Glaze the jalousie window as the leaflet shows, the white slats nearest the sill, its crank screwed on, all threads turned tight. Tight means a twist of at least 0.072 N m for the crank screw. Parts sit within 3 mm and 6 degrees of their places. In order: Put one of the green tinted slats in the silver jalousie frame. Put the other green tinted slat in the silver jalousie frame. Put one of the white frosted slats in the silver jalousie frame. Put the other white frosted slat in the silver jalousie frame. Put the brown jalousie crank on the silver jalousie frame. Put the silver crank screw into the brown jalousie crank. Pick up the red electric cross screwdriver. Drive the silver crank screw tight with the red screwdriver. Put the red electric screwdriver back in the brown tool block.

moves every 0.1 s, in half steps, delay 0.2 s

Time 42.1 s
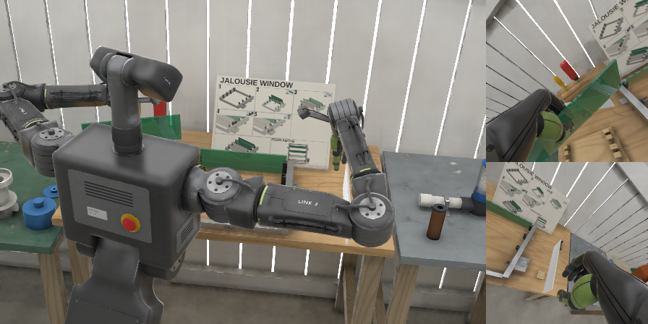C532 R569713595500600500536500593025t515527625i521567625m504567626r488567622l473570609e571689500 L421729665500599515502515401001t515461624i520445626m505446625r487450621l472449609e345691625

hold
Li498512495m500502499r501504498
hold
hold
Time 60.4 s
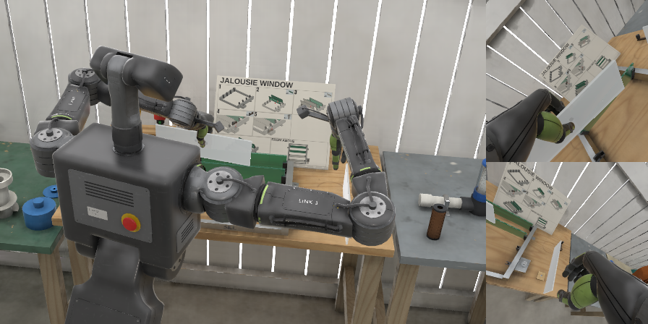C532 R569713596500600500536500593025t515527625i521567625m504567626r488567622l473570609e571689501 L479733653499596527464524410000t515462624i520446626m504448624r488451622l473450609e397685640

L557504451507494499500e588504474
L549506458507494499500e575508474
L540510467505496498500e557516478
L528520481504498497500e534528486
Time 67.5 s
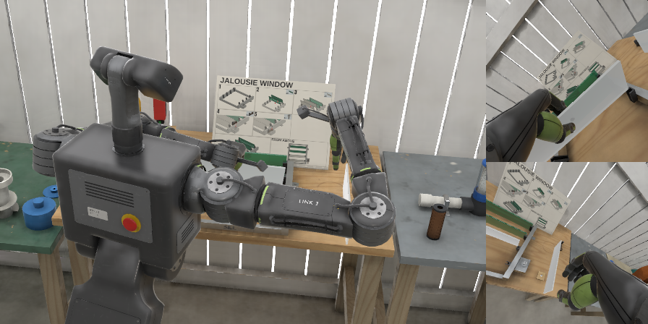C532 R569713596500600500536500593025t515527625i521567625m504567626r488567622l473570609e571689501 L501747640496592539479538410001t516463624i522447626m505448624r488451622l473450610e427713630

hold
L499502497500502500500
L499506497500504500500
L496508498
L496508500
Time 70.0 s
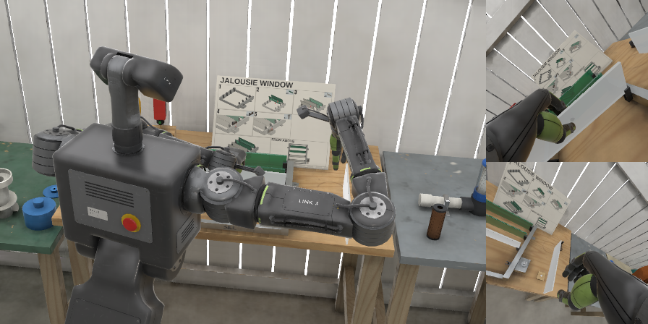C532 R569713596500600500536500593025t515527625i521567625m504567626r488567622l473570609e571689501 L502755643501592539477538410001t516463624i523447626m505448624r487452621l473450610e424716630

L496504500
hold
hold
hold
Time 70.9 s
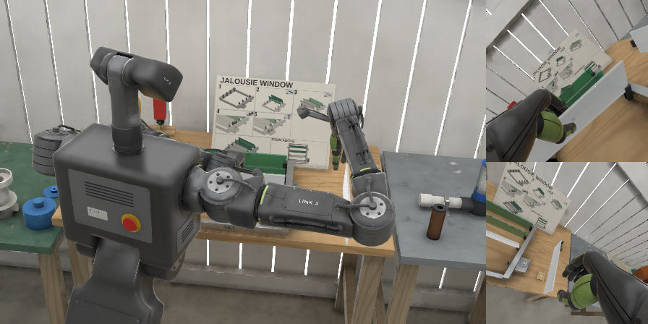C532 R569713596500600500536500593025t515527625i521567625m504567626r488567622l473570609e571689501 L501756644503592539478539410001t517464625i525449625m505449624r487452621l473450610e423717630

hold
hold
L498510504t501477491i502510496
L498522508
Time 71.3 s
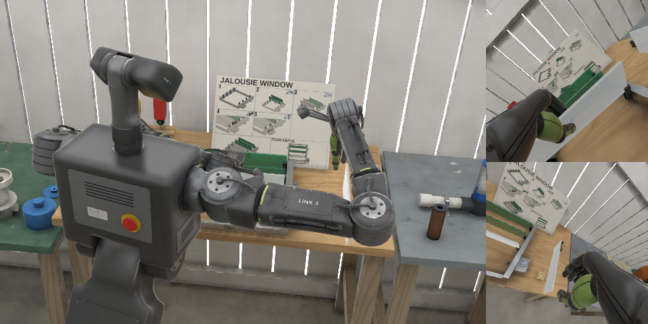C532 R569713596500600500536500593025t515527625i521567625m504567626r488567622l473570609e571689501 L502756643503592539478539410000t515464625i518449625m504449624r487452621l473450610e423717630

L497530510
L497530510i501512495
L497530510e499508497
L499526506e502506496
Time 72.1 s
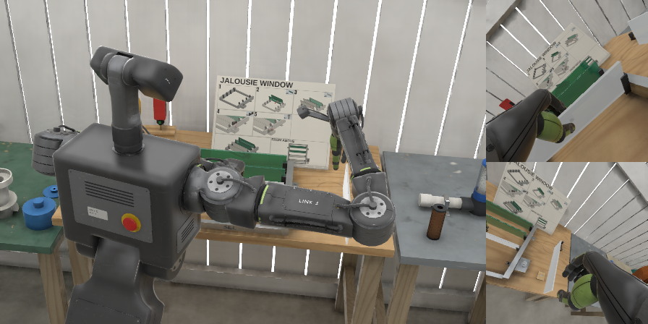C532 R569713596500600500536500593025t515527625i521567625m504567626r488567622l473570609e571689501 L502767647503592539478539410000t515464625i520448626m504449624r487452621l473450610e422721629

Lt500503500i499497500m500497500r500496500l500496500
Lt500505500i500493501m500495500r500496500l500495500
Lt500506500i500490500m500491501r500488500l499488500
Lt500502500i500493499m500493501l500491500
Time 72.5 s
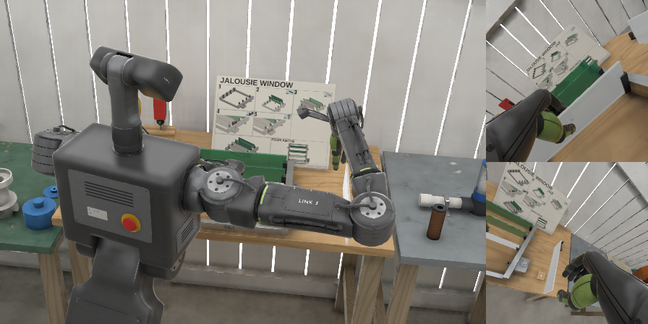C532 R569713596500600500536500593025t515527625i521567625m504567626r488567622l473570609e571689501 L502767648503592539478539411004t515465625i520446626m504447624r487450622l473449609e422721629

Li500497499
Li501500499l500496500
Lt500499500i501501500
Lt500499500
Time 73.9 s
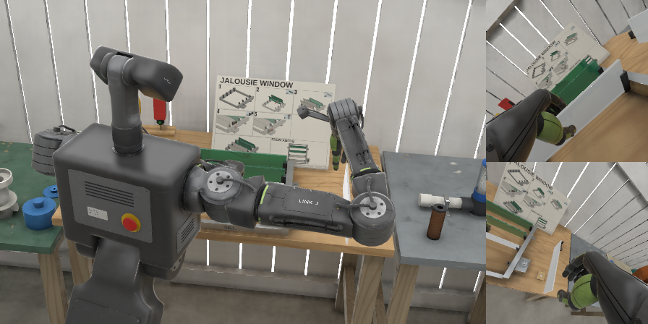C532 R569713596500600500536500593025t515527625i521567625m504567626r488567622l473570609e571689501 L502768648503592539478539410014t515468625i521438625m504439625r487438622l472436609e422721629

R512524533500524500500 L497466489
R519536549500534500500t500498500r500502500 L488446485
R525546561500544500500 L473432483497500501500e485466519
R528556571500552500500 L439430495493502501500
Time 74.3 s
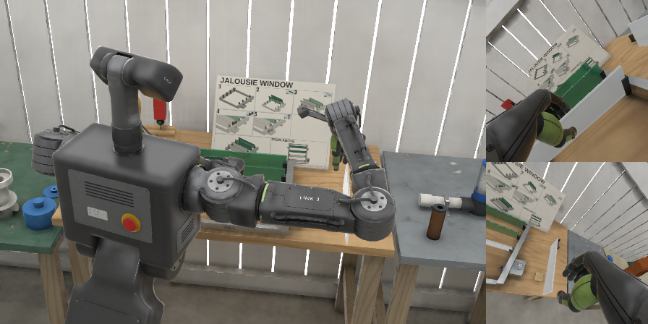C532 R571716600499600500547500588029t514525624i521569625m504569625r488569622l473571609e572688504 L502763646503592539478539410024t515473625i521433625m504434625r487433622l472431610e422720629

R530560579501556498500 L408436508490502502500
R532562580501558498500 L389446518490502502500e394470534
R534562581500560500500e491494615 L382452521487504502500e380468527
R534560577500558500500e482498615 L382456521487504502500e372468516
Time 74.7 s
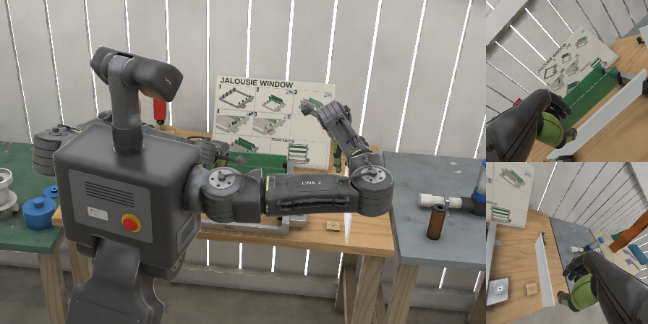C532 R578729616499600500577501564030t514524625i521569625m504569625r488570622l473571609e574685522 L487748646503594534477534409026t515474625i521433625m504433625r487432622l472430609e411714635

R530558572501554498500e474508613 L380456522487502502500e367466504
R525554559501546498500e471518598 L379456524487502502500
R520544547501536498500e470518582 L381456523487504502500
R517542536501528498500 L382456521487504502500
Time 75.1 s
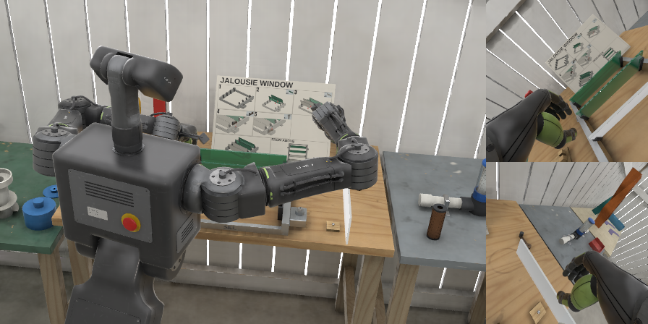C532 R585742633499600500596501528030t514524625i521569625m504569625r488570622l473571609e571685546 L462739651503596526474526407026t515474625i521433625m504433625r487432622l472430609e384707639

R513542527501522498500 L381456523488504501500
R506538514501512498500 L384458522488504501500
R500530504 L384458522489502503500
R501516498 L384456522489502503500
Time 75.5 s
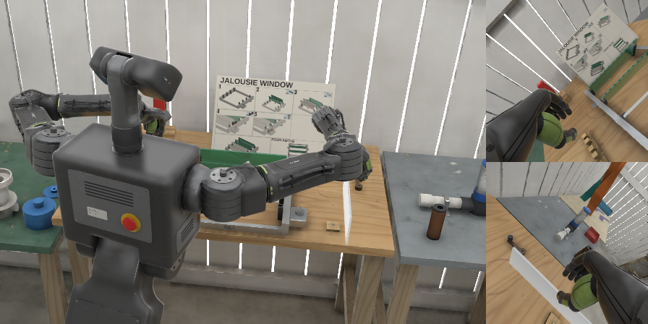C532 R589751640500600500600500509030t514524625i521569625m504569625r488570622l473571609e565690561 L436730656502598517470517406026t515474625i521433625m504433625r487432622l472430609e355699631

R499506497500500500500 L381456523488504501500
L383458524488504501500
R498500499 L386458523490502502500
L397462520490502502500
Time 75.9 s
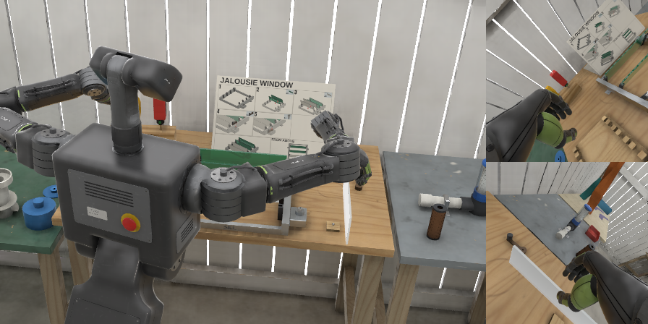C532 R589754641500600500600500508030t514524625i521569625m504569625r488570622l473571609e564692562 L411720661501600509467509406026t515474625i521433625m504433625r487432622l472430609e332694613

L410468516490502502500
L433474512493502501500
L451482508496502503500
L473492504
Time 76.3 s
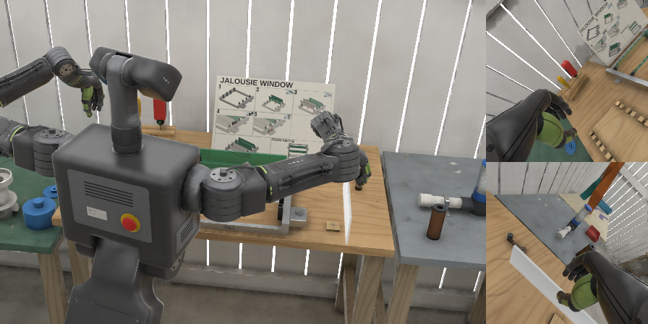C532 R589755641500600500600500508030t514524625i521569625m504569625r488570622l473571609e564692562 L390713665501600501466502406026t515474625i521433625m504433625r487432622l472430609e323691599

hold
L501498498500500500500
hold
hold
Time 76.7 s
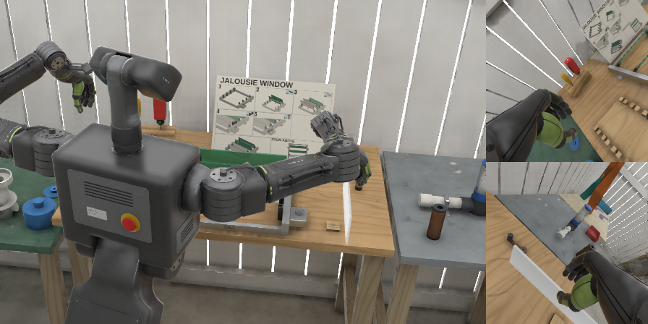C532 R589755641500600500600500508030t514524625i521569625m504569625r488570622l473571609e564692562 L385711666500600500465500406026t515474625i521433625m504433625r487432622l472430609e321690597

hold
R499500497
L502502496
R499498497
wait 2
R499500497
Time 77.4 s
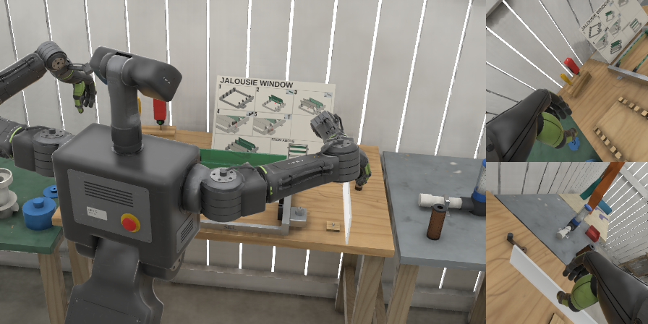C532 R589755641500600500600500508030t514524625i521569625m504569625r488570622l473571609e564692562 L385711666500600500465500406026t515474625i521433625m504433625r487432622l472430609e321690597

R497508496
R495524493
R496536491500502500500t501506500i500496500m500496500r500495500l500495500
R498542492
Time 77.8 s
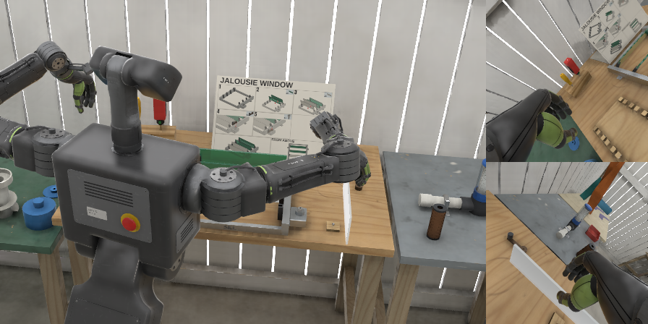C532 R588756640500600500600500508030t514524625i521569625m504569625r488570622l473571609e564692562 L385711666500600500465500406026t515474625i521433625m504433625r487432622l472430609e321690597

R497542496i500496500m500496500r500495500l500495500
R499542497t500502499i500499500m501500500e495512504
R501538498t500508498i500496499m501498500
R500536500t500503499i500499500m501500500
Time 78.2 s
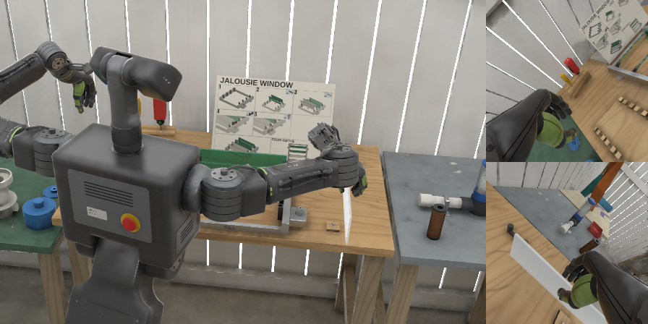C532 R588765639500600500600500507020t515530625i521565625m504565625r488565622l473566610e564696562 L385711666500600500465500406026t515474625i521433625m504433625r487432622l472430609e321690597

R499526497t501509498i500496499m500498500
R499510497t501513496i500493498m500496499
Rt500495501i500502500m499501500
Rt499497502i500499501m500496500r500495500l500494500
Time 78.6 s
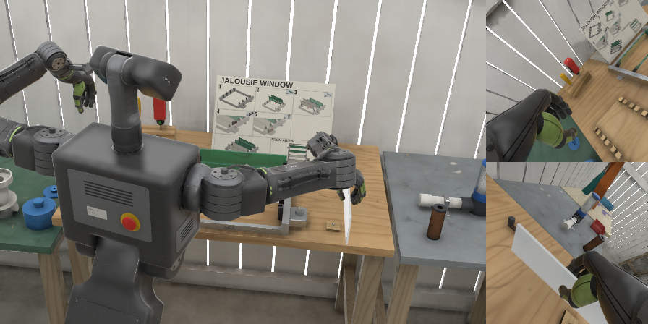C532 R588771639500600500600500507011t516537623i521562625m504564625r488564622l473566610e563699564 L385711666500600500465500406026t515474625i521433625m504433625r487432622l472430609e321690597

Rt499491503i500504502m500497501
Rr500495500l500494500
Ri500503500m500496500r500494500l500494500
Rm500495500r500495500l500494500
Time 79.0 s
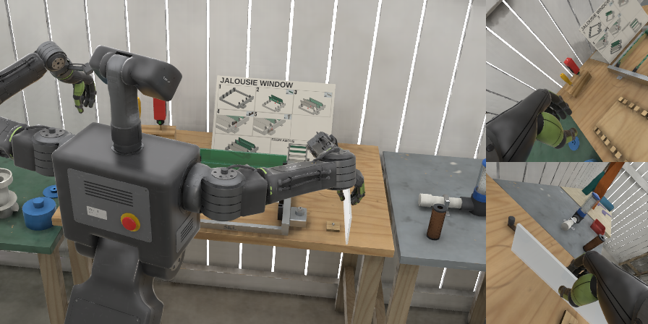C532 R588771639500600500600500507013t515534624i521563626m504560625r488560622l472561610e563699564 L385711666500600500465500406026t515474625i521433625m504433625r487432622l472430609e321690597

Rm500495500r500494500l500494500
Rm500495500r500495500
Rm500495500
Rt501509498i500496499m500499499r500502500l500503500
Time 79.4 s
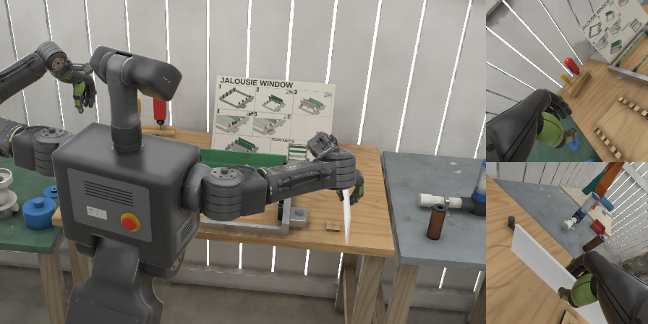C532 R588771639500600500600500507013t515532625i521565625m504555625r488554622l472554610e563699564 L385711666500600500465500406026t515474625i521433625m504433625r487432622l472430609e321690597

Rt502518495i500492498m500498498
Rt502524491i500488496m500497497r500502500l500502500
Rt502517493i500491497m500494497
Rm501490495
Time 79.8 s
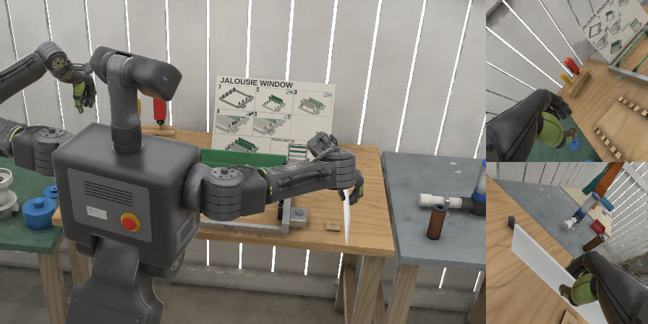C532 R588771639500600500600500507003t515539623i521559624m504554625r488554622l472556610e563699564 L385711666500600500465500406026t515474625i521433625m504433625r487432622l472430609e321690597

Rt501513495
hold
hold
Rr500499500
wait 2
R499498502
hold
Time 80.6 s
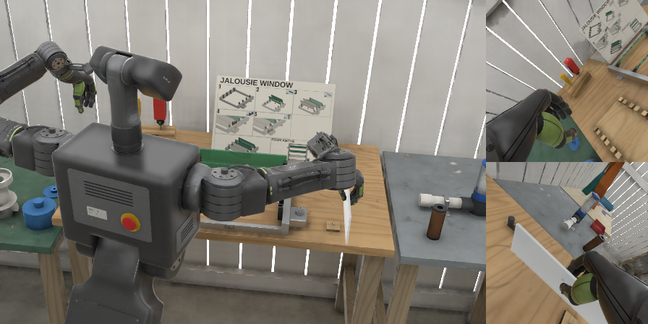C532 R588771639500600500600500507001t516540623i521558623m505554625r488553622l472555610e563699564 L385711666500600500465500406026t515474625i521432625m504433625r487432622l472430609e321690597

hold
hold
R499488497
R499478497
R501462498
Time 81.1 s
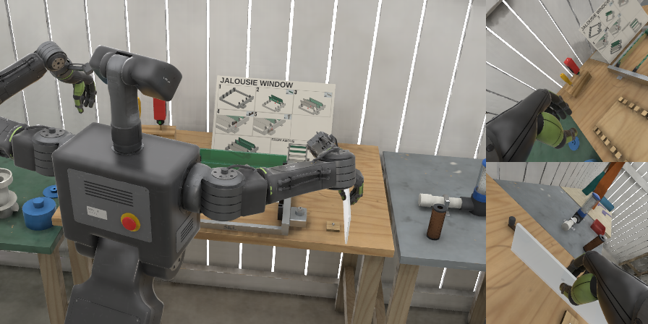C532 R588771640500600500600500507001t516540623i521558623m505554625r488553622l472555610e562699564 L385711666500600500465500406026t515474625i521433625m504433625r487432622l472430609e321690597

R499452497
R499448497
R499454497
R499472497
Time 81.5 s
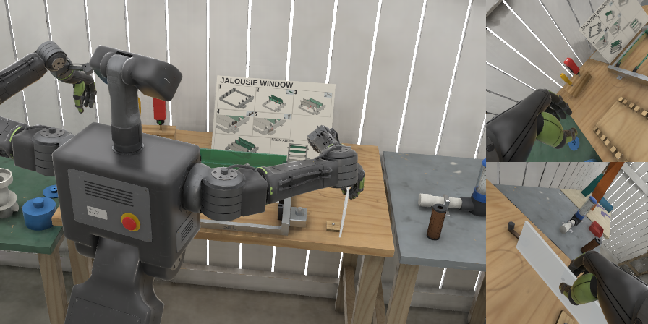C532 R588765640500600500600500507000t517540623i521558624m505553625r488553622l472555610e564696563 L385711666500600500465500406026t515474625i521433625m504433625r487432622l472430609e321690597

R499488497
hold
Rt499513495i500493498m500491495l500499500
hold
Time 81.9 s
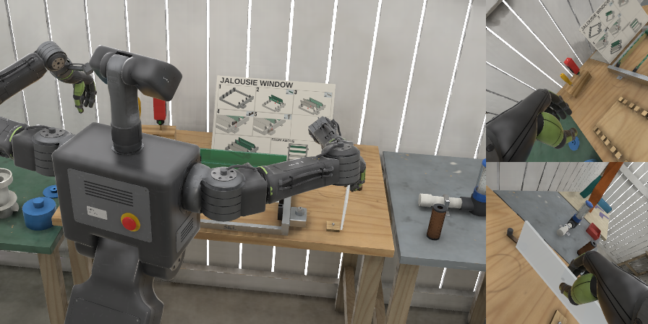C532 R587759639500600500600500507000t516540623i521558624m505553625r488553622l472555610e564694562 L385711666500600500465500406026t515474625i521433625m504433625r487432622l472430609e321690597

hold
hold
hold
hold
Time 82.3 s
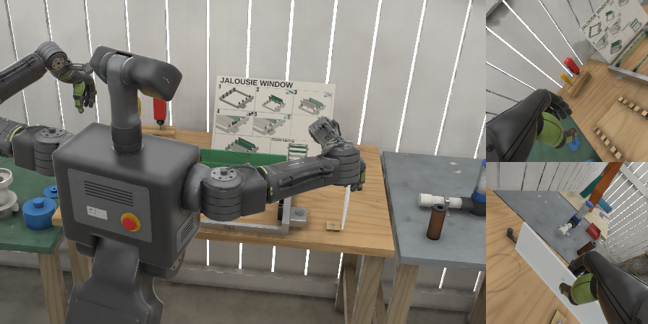C532 R588759639500600500600500507001t516540623i521558624m505553625r488553622l472554610e564694562 L385711666500600500465500406026t515474625i521433625m504433625r487432622l472430609e321690597

B497497500
B488488500
B477477501
L505492487 B468469501
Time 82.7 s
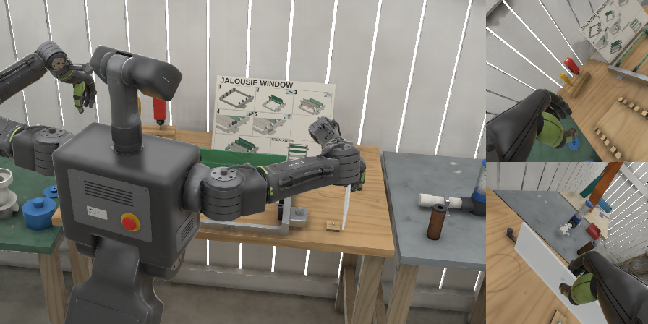C532 R588759639500600500600500507001t516540623i521558624m505553625r488553622l472554610e564694561 L385711666500600500465500406026t515474625i521432625m504433625r487432622l472430609e321690596

B464466501
B467469500
B476477500
B488488500
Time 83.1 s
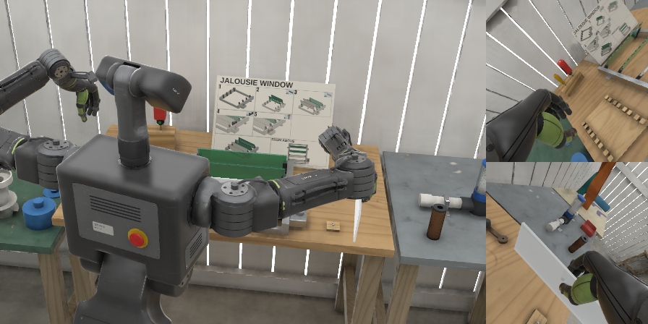C532 R595759623500600500600500507001t516540623i521558624m505553625r488553622l472554610e572694545 L392711648500600500465500406026t515474625i521433625m504433625r487432622l472430609e328690580

hold
hold
hold
hold
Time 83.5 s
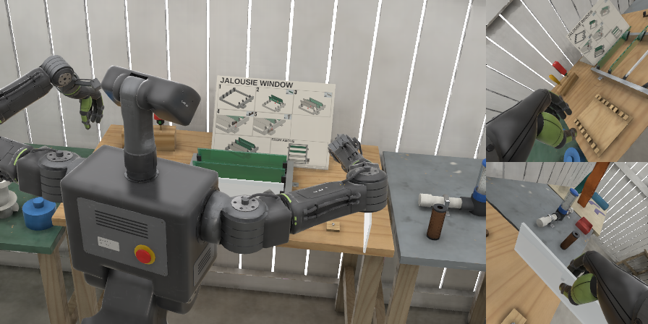C532 R598759614500600500600500507001t516540623i521558624m505553625r488553622l472554610e575694537 L396711640500600501465501406026t515474625i521433625m504433625r487432622l472430609e332690572

hold
hold
hold
hold
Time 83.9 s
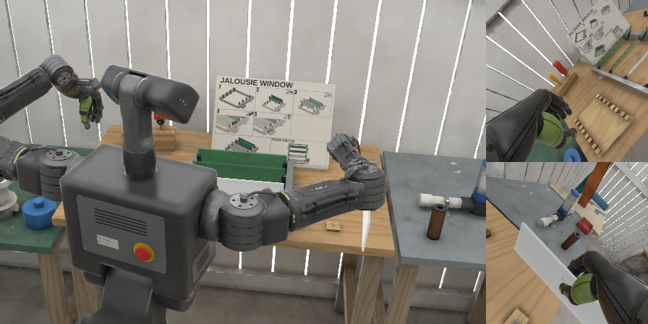C532 R598759615500600500600500507001t516540623i521558624m505553625r488553622l472554610e575694537 L396711641500600500465500406026t515474625i521433625m504433625r487432622l472430609e332690572

Rt499513495i499492497m500490495
hold
R499480497
R499458497
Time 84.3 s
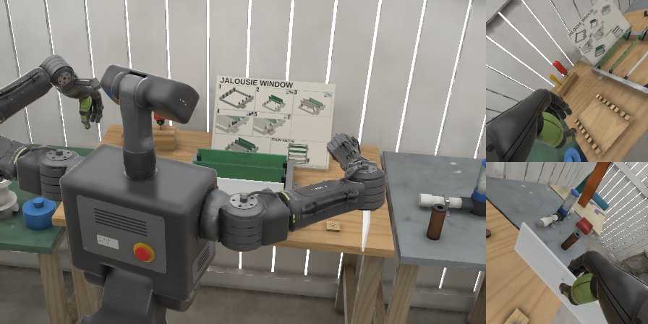C532 R598759615500600500600500507001t516540623i521558624m505553625r488553622l472554610e575694537 L396711641500600500465500406026t515474625i521433625m504433625r487432622l472430609e332690572

R490436497501496498500
R479426498501490498500
R454434496503482495500
R429454497506472494500e510474476
